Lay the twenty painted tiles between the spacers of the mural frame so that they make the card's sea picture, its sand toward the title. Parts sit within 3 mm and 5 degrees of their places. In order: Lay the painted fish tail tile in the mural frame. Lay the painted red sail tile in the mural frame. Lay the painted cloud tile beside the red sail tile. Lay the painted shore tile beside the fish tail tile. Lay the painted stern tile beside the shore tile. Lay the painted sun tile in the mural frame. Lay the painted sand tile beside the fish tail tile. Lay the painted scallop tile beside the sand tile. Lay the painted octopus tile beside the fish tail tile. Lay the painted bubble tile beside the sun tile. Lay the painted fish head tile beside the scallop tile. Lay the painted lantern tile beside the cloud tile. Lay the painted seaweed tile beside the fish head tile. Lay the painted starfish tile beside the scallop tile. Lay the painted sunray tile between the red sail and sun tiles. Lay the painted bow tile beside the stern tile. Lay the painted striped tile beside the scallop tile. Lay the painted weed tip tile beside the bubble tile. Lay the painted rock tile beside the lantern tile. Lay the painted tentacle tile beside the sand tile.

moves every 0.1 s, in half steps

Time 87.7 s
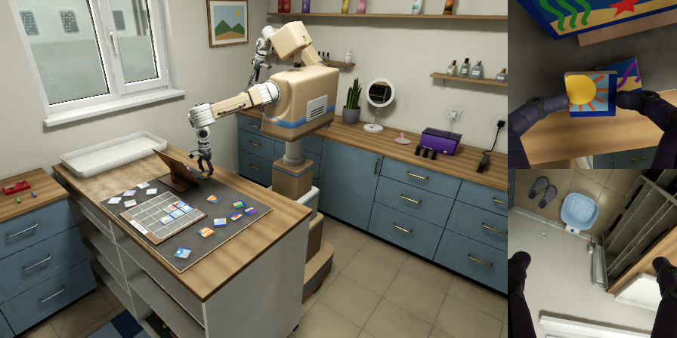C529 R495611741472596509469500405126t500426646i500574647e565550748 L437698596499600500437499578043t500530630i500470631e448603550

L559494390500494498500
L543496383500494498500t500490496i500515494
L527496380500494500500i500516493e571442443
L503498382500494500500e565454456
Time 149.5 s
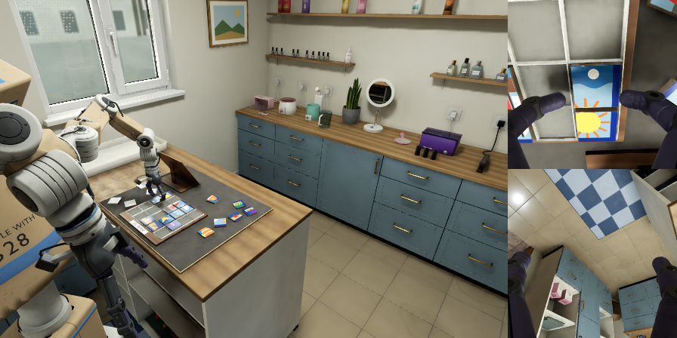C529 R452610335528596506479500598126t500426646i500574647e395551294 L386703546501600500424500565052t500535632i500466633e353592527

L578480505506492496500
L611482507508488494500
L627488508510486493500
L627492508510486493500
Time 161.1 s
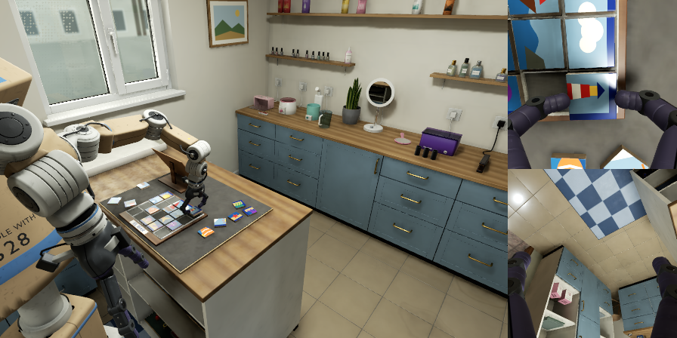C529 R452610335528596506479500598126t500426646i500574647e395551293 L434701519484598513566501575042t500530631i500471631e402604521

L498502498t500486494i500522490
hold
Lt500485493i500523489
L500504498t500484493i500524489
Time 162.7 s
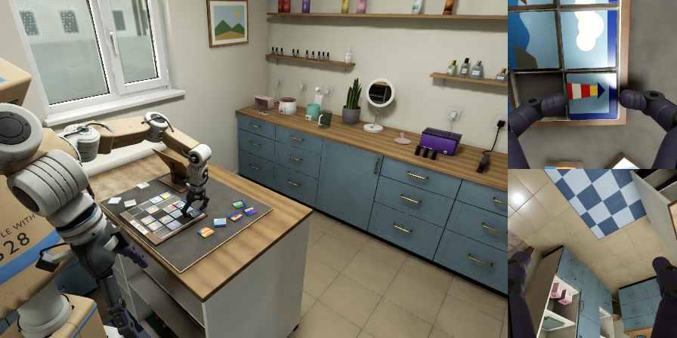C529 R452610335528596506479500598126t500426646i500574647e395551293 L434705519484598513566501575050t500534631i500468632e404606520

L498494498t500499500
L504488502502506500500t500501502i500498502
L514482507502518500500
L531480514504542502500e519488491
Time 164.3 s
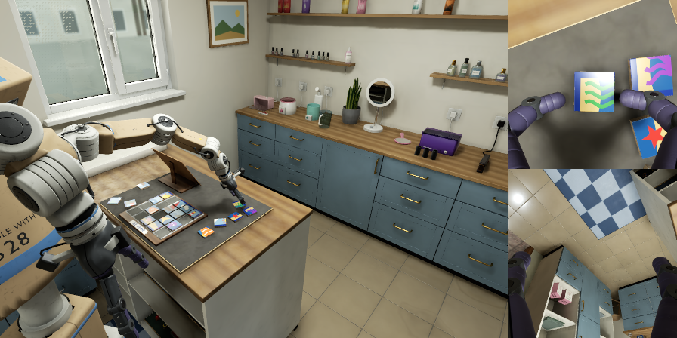C529 R452610335528596506479500598126t500426646i500574647e395551293 L481701541534592520550500413053t500535633i500466633e412606515

L508506501502514496500
hold
L496500498
hold
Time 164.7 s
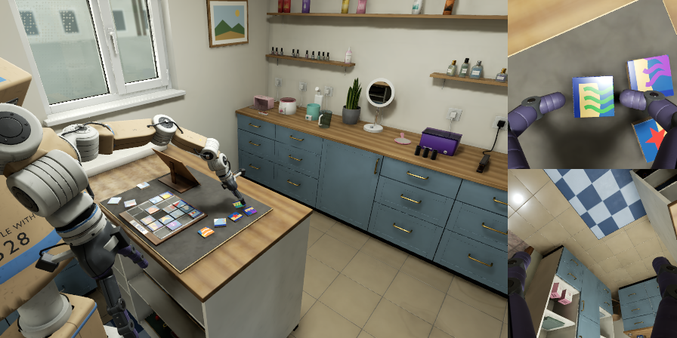C529 R452610335528596506479500598126t500426646i500574647e395551293 L482701541536591519547500412053t500535633i500466633e412607514

hold
L496514498500498500500
L494528500
L494530498
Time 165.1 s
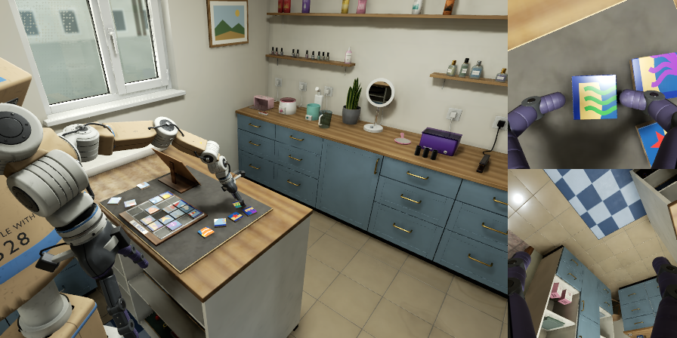C529 R452610335528596506479500598126t500426646i500574647e395551293 L482705542535591520548500412053t500535633i500466633e413609513

L496524498
L498516498
L498510498t500494497i500505497
L498506498
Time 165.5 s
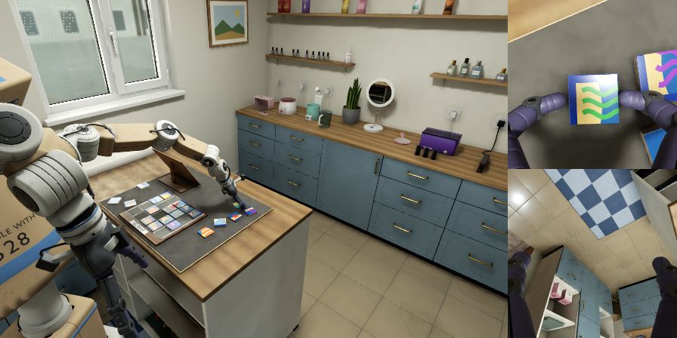C529 R452610335528596506479500598126t500426646i500574647e395551293 L482708542535591520548500412047t500532632i500468632e414612512

Li500505498
Lt500500501i500504499
Lt500492498i500516495
Lt500485495i500525489
Lt500483493i500526488
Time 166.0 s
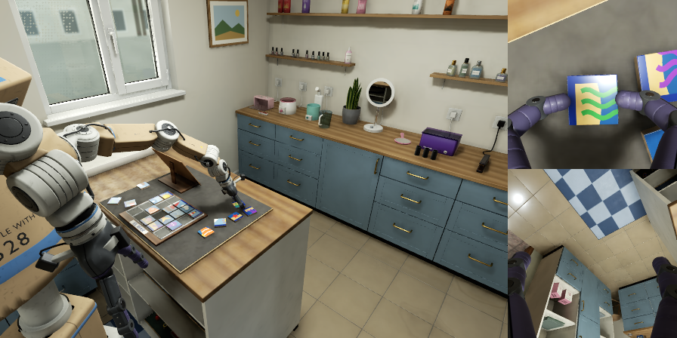C529 R452610335528596506479500598126t500426646i500574647e395551293 L482708542536591520548500412043t500530631i500471631e414612512

L498498498t500483492i500525487
L498494498t500482490
L498486498i500526486
L494478498500498498500t500481490i500527486
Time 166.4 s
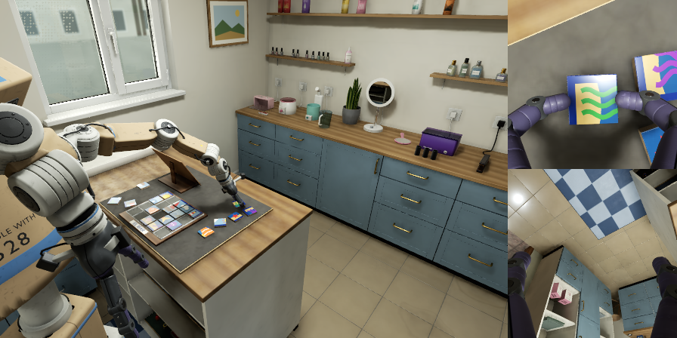C529 R452610335528596506479500598126t500426646i500574647e395551293 L482706541536591520548500412042t500530631i500471631e413611512

L480472497500490498500t500485492i500522489
L459470493498482500500t500489494i500516493
L423474487498466500500t500492495i500512495
L391478483500450500500t500490495i500514494
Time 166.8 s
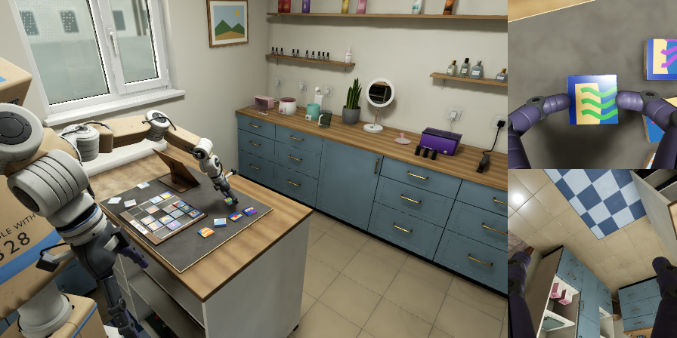C529 R452610335528596506479500598126t500426646i500574647e395551293 L469700540532591526564500423043t500530630i500471631e404605520

L379482482500442500500t500489495i500517493
L376486480500440502500t500487494i500520491
L376494480500440502500t500485493i500522489
L375500482500440502500t500483492i500525487
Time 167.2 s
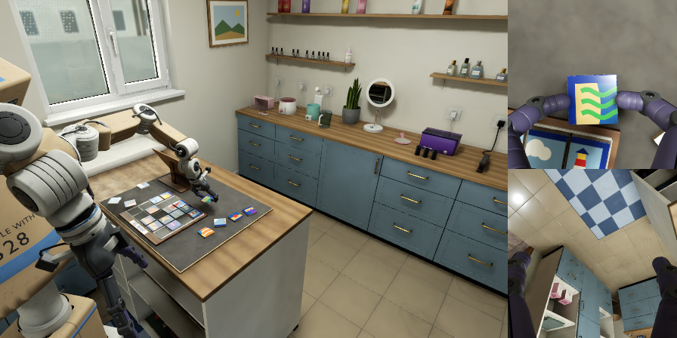C529 R452610335528596506479500598126t500426646i500574647e395551293 L443698536518591537591499458043t500530630i500471631e392600526

L373504482500440502500t500481491i500527485
L375504482498440502500
L377504482498440502500
L375502482500440502500i500527486e470496504
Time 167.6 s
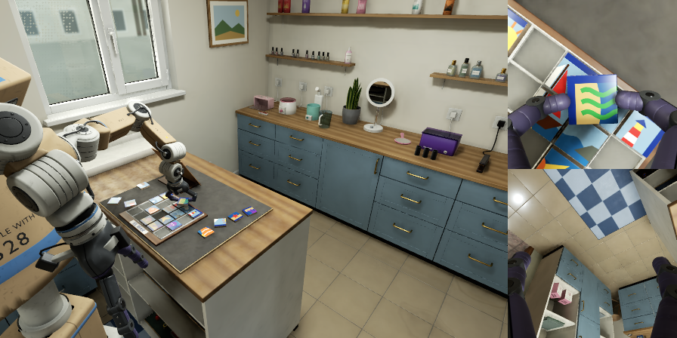C529 R452610335528596506479500598126t500426646i500574647e395551293 L416698532500591540600499501043t500530631i500471631e385598528

L371502482500438502500e464496506
L375504482500440502500e462494506
L375504482500440502500
L377504482498440502500
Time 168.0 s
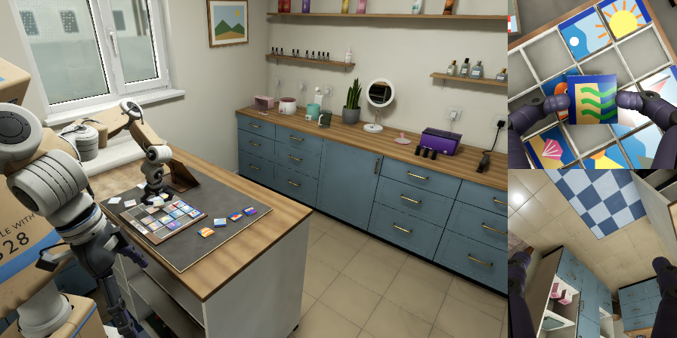C529 R452610335528596506479500598126t500426646i500574647e395551293 L389698528483591537590499544043t500530631i500471631e376597529

L373508482498440502500
L379512482500442502500
L411516486500458502500e456492499
L445516491498474500500e470496500
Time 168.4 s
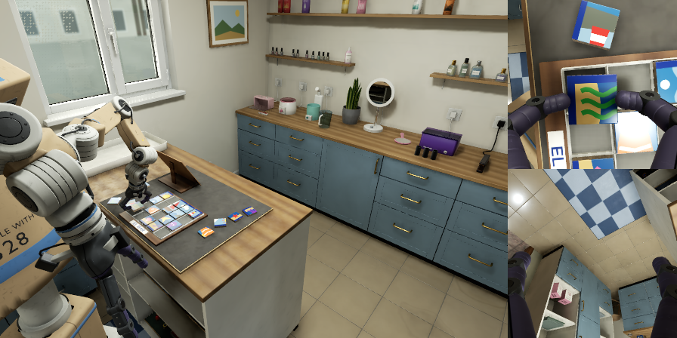C529 R452610335528596506479500598126t500426646i500574647e395551293 L367700525471591528568500573043t500530631i500471631e367594529

L474512496498488500500e488496501
Lt500483492i500525488e496496500
Lt500487494i500520491
L498502498500500500500t500491496i500514495
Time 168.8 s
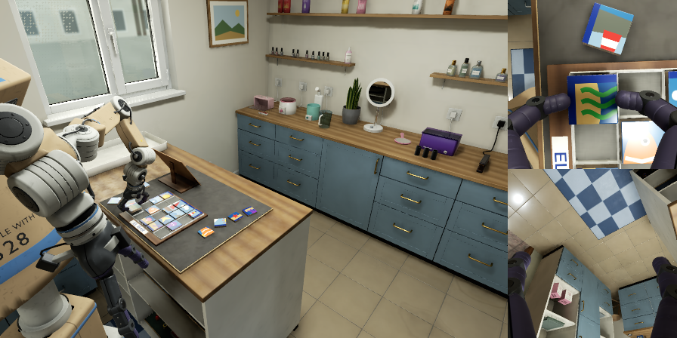C529 R452611335528596506479500598126t500426646i500574647e395551294 L365701525470591527566500575043t500530631i500471631e366593529

Lt500492496i500512495
hold
L498508500t500490496i500515494
L498514502t500488495i500518492
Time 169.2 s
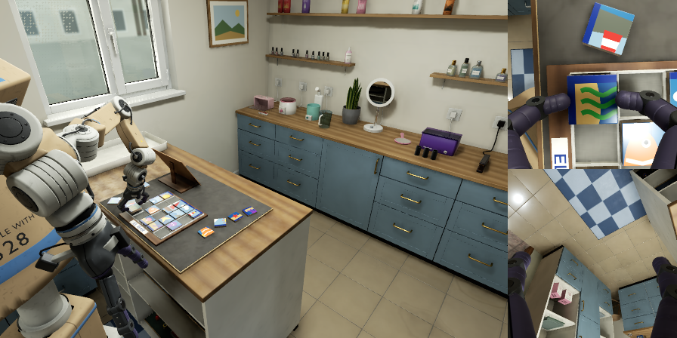C529 R452610335528596506479500598126t500426646i500574647e395551294 L365702525469591527566500575043t500530630i500471631e366594529

L498518502t500486494i500521491
L498518500t500484493i500524489e520500501
L498514498t500482492i500526487e516496499
L498508498t500486494i500522490e512494499
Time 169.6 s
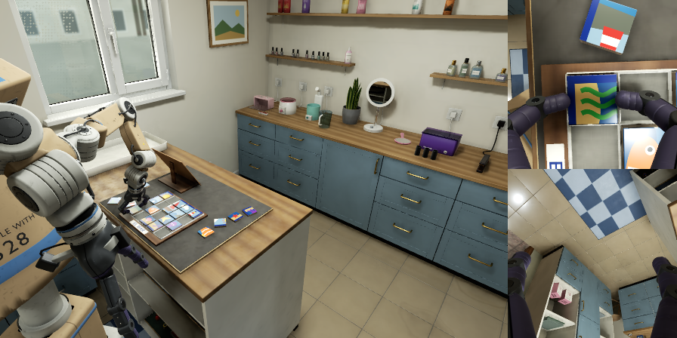C529 R452610335528596506479500598126t500426646i500574647e395551294 L365705525469591527566500575043t500530631i500471631e370594529

L498504498t500495498i500508497e504494500
Lt500501500i500499500e498496500
Lt500504500i500497500
Li500496501
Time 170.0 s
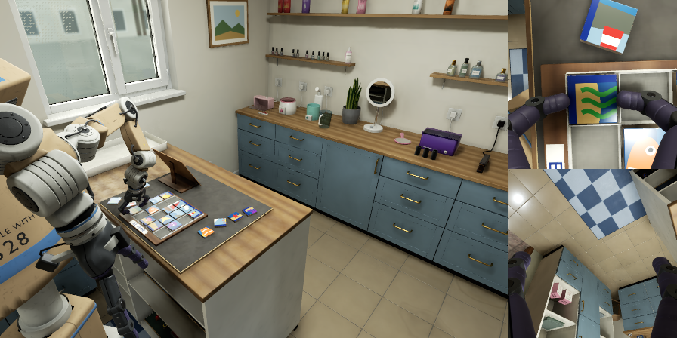C529 R452610335528596506479500598126t500426646i500574647e395551293 L365705525469591527566500575046t500532630i500470631e372594529

hold
hold
L498498498t500499500
L500492498t500501503i500498502
